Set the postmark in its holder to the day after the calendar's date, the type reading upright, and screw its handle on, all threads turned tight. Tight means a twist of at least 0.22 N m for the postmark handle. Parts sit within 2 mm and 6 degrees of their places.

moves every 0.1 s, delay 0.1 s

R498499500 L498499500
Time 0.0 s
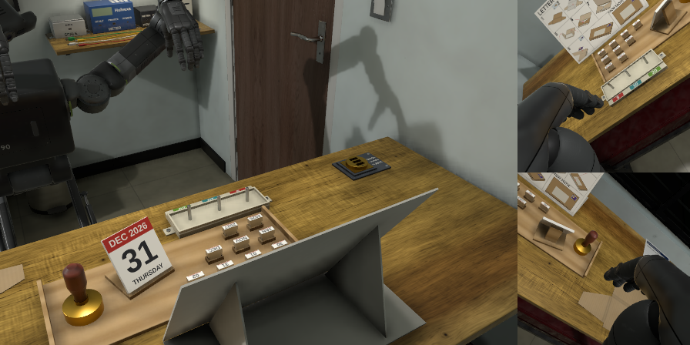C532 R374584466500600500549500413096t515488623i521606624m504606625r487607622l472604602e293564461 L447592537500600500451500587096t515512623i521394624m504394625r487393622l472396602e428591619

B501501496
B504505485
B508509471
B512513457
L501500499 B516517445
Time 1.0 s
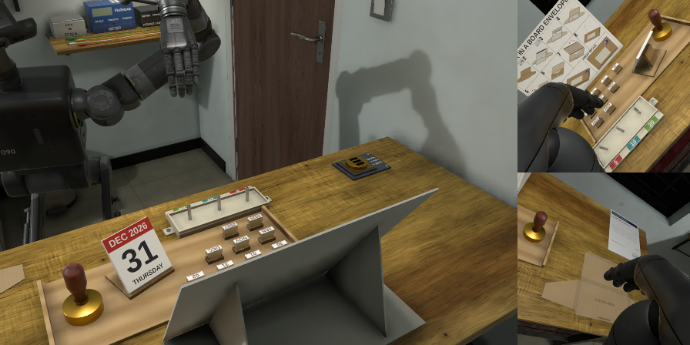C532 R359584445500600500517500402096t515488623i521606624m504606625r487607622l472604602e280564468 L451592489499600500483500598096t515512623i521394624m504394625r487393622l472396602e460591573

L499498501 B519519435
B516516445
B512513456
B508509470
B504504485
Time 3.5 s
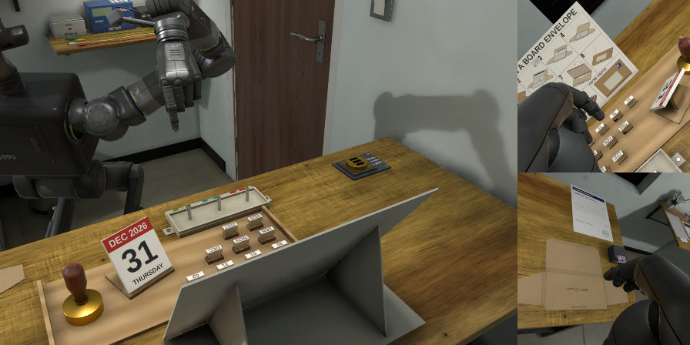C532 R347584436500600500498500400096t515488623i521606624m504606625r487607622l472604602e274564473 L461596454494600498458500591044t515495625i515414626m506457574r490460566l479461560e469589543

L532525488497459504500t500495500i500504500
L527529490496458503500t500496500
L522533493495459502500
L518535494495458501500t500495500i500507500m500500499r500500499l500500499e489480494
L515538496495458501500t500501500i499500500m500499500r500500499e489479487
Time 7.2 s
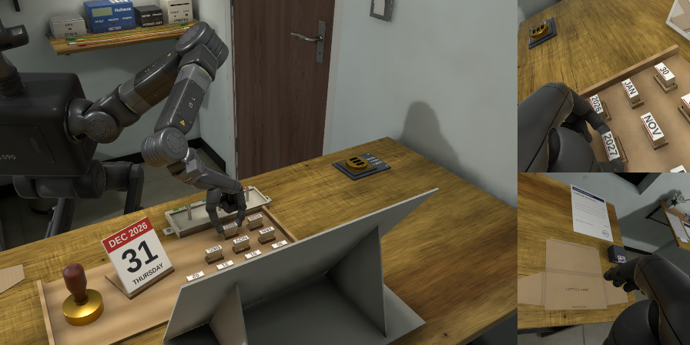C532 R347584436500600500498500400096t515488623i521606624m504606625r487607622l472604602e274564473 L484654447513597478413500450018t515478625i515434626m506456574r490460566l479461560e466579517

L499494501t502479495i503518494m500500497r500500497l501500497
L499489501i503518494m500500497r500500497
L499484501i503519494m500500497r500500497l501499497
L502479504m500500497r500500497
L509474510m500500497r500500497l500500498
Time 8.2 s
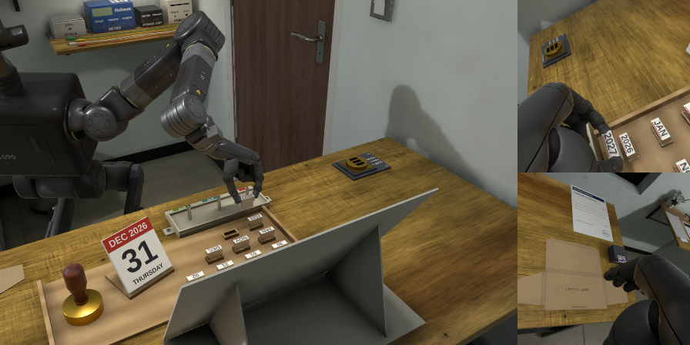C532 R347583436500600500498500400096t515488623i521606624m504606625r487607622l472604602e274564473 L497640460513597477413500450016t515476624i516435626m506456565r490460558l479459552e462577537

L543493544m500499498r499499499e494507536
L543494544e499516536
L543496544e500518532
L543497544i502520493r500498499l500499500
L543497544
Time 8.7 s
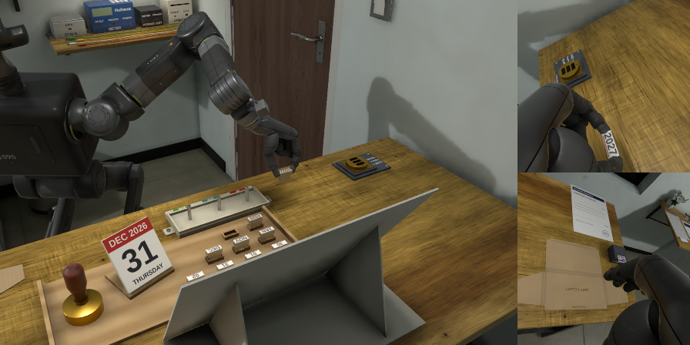C532 R347584436500600500498500400096t515488623i521606624m504606625r487607622l472604602e274564473 L519638481512597477413499450016t515476624i516435626m506455562r490459557l478459551e460583554

L543498544
L543499544
L543500544
L543501543
L543503543
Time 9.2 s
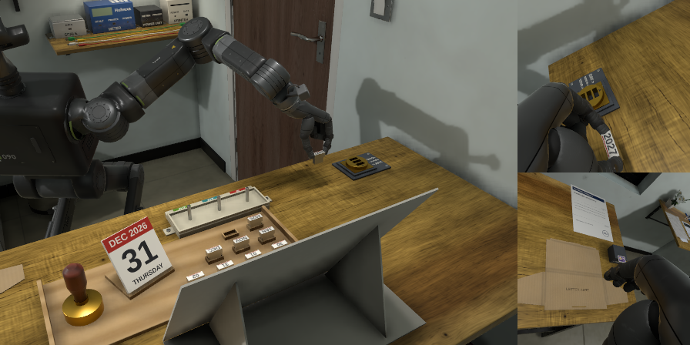C532 R347583436500600500498500400096t515488623i521606624m504606625r487607622l472604602e274564473 L541639503512597478413500450016t515476624i515435625m506455562r490457556l478458551e460588561

L543504543
L540507541
L537511536
L528513528
L517513516
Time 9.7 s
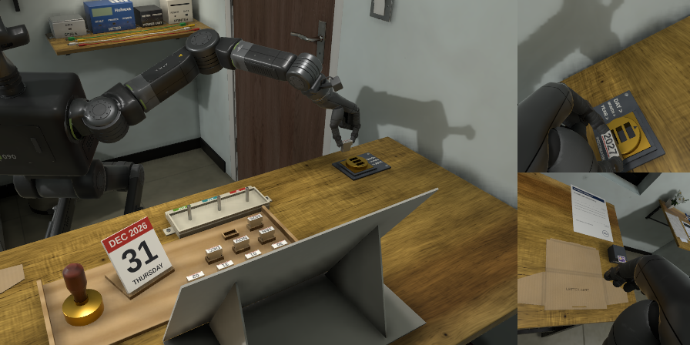C532 R347583436500600500498500400096t515488623i521606624m504606625r487607622l472604602e274564473 L561643523512597478413499450016t515476624i515435625m506455562r490457556l478458551e464597562

L507509507
hold
L500499500500499499500
hold
L499499500
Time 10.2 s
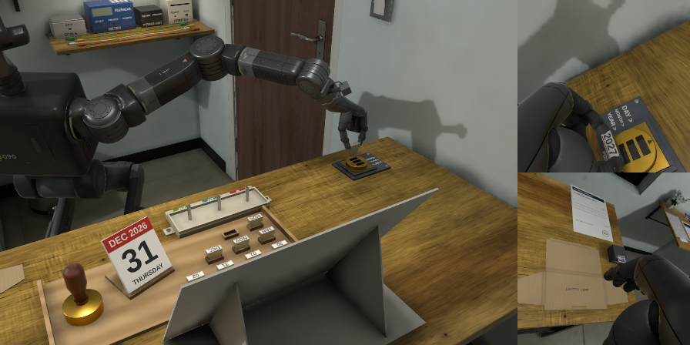C532 R347583436500600500498500400096t515488623i521606624m504606625r487607622l472604602e274564473 L564647526513597478414500450016t515476624i515435625m506455562r490457556l478458551e465599561

hold
L499501500
L499502499500501499500
L499504498
L499504498499501499500
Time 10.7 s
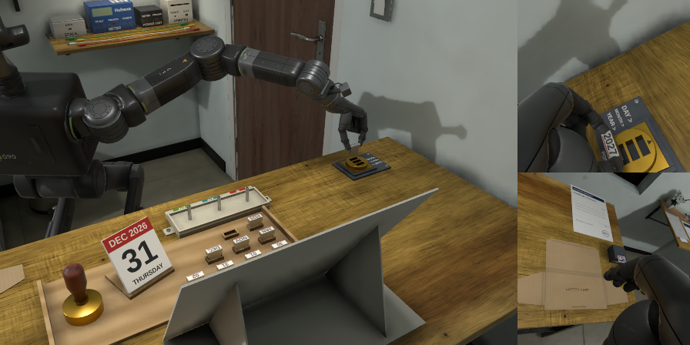C532 R347583436500600500498500400096t515488623i521606624m504606625r487607622l472604602e274564473 L564648526514597478413501450016t515476624i515435625m506455562r490457556l478458551e465599562

L500505498499501499500
L500504499
L499503499
L498502500
L499502500
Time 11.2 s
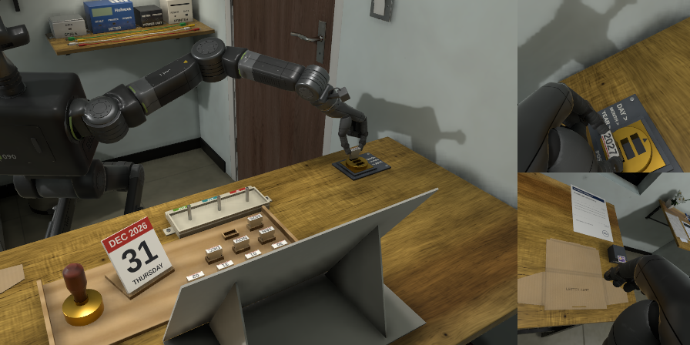C532 R347583436500600500498500400096t515488623i521606624m504606625r487607622l472604602e274564473 L565651525514596477413501451016t515476624i515435625m506455562r490457556l478458551e465600562

L499502501
L499502500
L499502500t501480495
L499503500
L499505500
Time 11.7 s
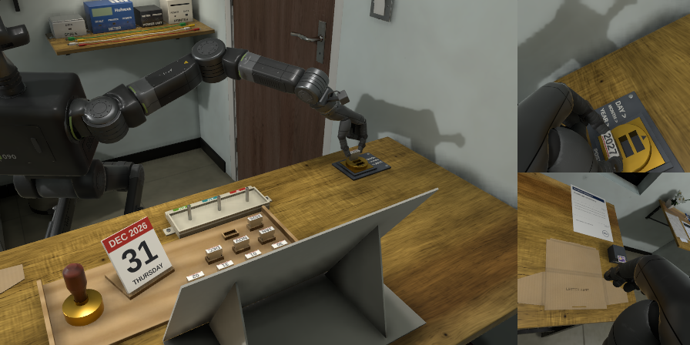C532 R347583436500600500498500400096t515488623i521606624m504606625r487607622l472604602e274564473 L565652525514596477413501451016t515476624i515435625m506455562r490457556l478458551e466601562

L499505500
L499503500
hold
hold
hold
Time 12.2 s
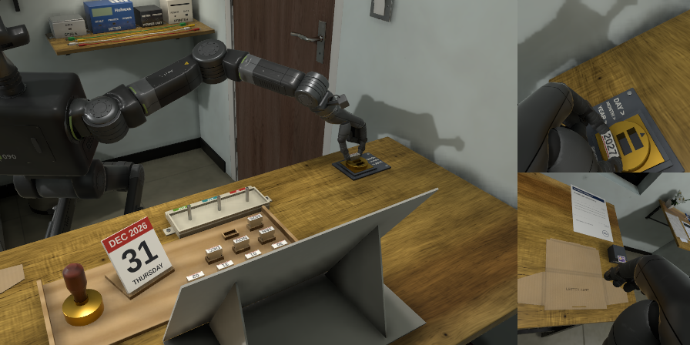C532 R347583436500600500498500400096t515488623i521606624m504606625r487607622l472604602e274564473 L565655525514596477413501451016t515476624i515435625m506455562r490457556l478458551e466602562

Lt501490498i502510497
L499497500t501500500i500501500
L499494500t500501500i500499500
L498490500t500501500i500499500
L495483496t500501500i500498500
L490476489t500502500i500498500
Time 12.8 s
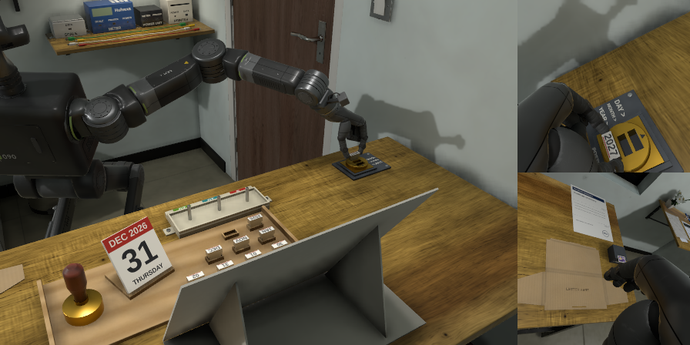C532 R347583436500600500498500400096t515488623i521606624m504606625r487607622l472604602e274564473 L564652525514596477413501451019t515478625i515433626m506455562r490457556l478458551e465601562

L481474476t500507500i500490500m500501504r500502503l501502502
L473477465t500508500i500489500m500501506r500503504l500501503
L468483457t500505500m500500506r500502506l501502505
L466487455i500497500m500500506l500501503
L466491455500500501500m500501505
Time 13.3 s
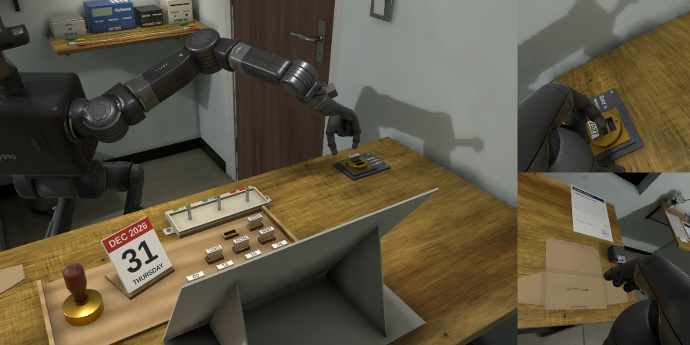C532 R347583436500600500498500400096t515488623i521606624m504606625r487607622l472604602e274564473 L552642508515596477413502451032t515486625i515421626m506455570r490460562l478460556e463593560

L465494455m500501504r500500502l500500502
L465496454r500500502
L465497454r500500502
L465498455m500500501r500500502l500500502
L465499455500500501500
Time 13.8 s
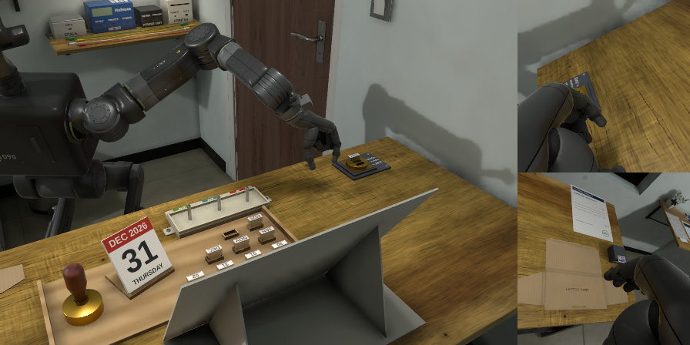C532 R347583436500600500498500400096t515488623i521606624m504606625r487607622l472604602e274564473 L535640485514596477413501451032t515486625i515421626m506456574r490460565l478460558e465588552

L465500455l501500501
L465501454e510498470
L465501455l501501501
L465502455
L465505455
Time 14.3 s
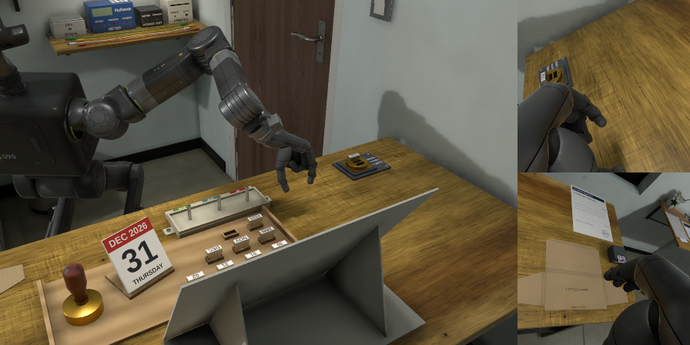C532 R347584436500600500498500400096t515488623i521606624m504606625r487607622l472604602e274564473 L518641462514597478413501450032t515486625i515421626m506457574r490460566l479461560e470588537

L466507456499500501500
L469510460
L474513467
L482514479
L490512489
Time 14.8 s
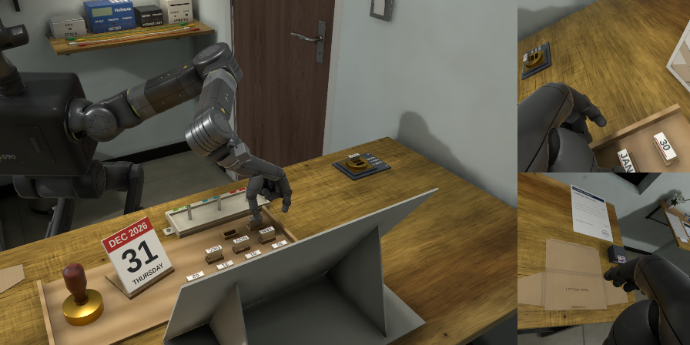C532 R347584436500600500498500400096t515488623i521606624m504606625r487607622l472604602e274564473 L505647444513597478413500450032t515486625i515421626m506457574r490460566l479461560e474593521

L496506497
hold
L499498501500500500500
hold
hold
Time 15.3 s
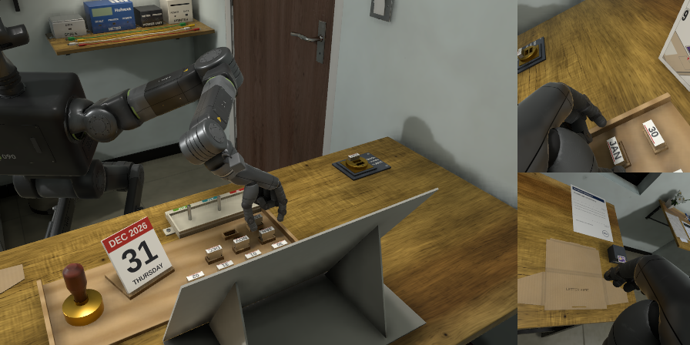C532 R347584436500600500498500400096t515488623i521606624m504606625r487607622l472604602e274564473 L504649443513597478413500450032t515486625i515421626m506457574r490460566l479461560e474594520

L500506501t500495500i500506500e500500499
L500513501
L499514501t500495500i500506500
L499509500t500495500i500507500
Lt500496500i500507500
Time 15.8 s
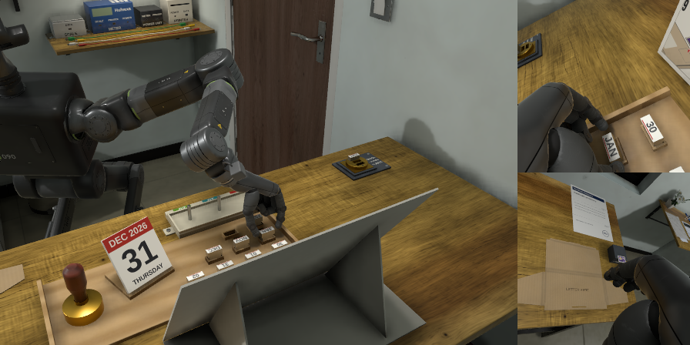C532 R347584436500600500498500400096t515488623i521606624m504606625r487607622l472604602e274564473 L504654443513597478413500450022t515480625i515429626m506457574r490460566l479461560e475595519

L499500501t500495500i500507500
Lt500495500i500507500
Lt500498499i500504499
Lt500494499i501507498m500500499r500500499l500500499
Lt501490498i502511497m500500497r500500497l500500497
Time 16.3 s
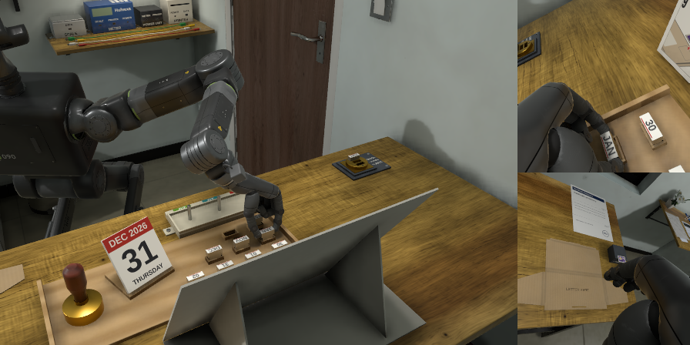C532 R347584436500600500498500400096t515488623i521606624m504606625r487607622l472604602e274564473 L504654443513597478413500450017t515478625i515434626m506456574r490460566l479461560e475596519

Lt501487497i502512496l501500497
L499497501t501482496i502516495m500500497r500500497
L499494501t502481495i503518494m500500497r500500497l501499497
L499489501t502480495i503519494m500500497
L499484501m500500497r500500497l500500498
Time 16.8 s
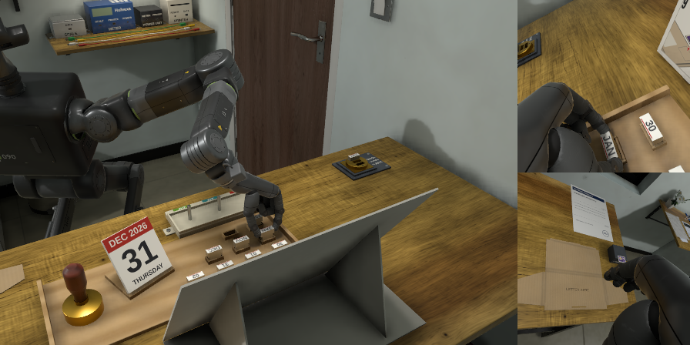C532 R347584436500600500498500400096t515488623i521606624m504606625r487607622l472604602e274564473 L504653443513597478413500450016t515476624i516435625m506456569r490460561l479460555e475595519

L501479503m500500497r500499497l500500498
L505473507m500500497l500500498
L512470517m500500497r500499498l500499498
L521471529
L529476539m500499498r500499498l500499499
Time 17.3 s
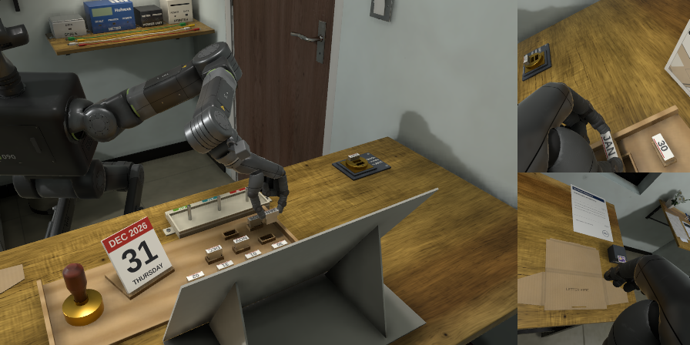C532 R347584436500600500498500400096t515488623i521606624m504606625r487607622l472604602e274564473 L508641448513597477413500450016t515477624i516435626m507456565r490459558l479460552e473591526

L534482544e491492536
L534487545e490492534
L534491545m500500499r499499499l500499499
L534493545
L535495547
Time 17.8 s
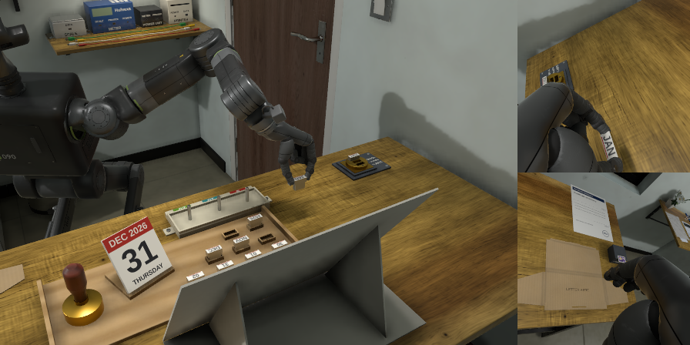C532 R347583436500600500498500400096t515488623i521606624m504606625r487607622l472604602e274564473 L526636470513597477413500450016t515477624i516435625m507455563r490458556l478458551e469589543

L536496546
L535497546
L535499546
L535500546
L535501546
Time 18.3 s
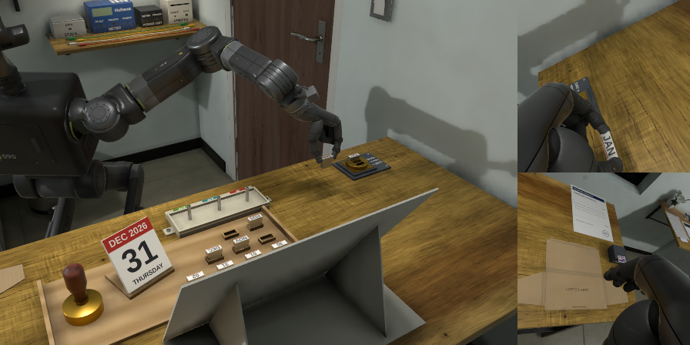C532 R347584436500600500498500400096t515488623i521606624m504606625r487607622l472604602e274564473 L544636493513597477413500450016t515477624i516435625m507455563r490458556l478458551e466591554

L535502545
L534505545
L534509545t503480495r500499500
L531514541
L527519535
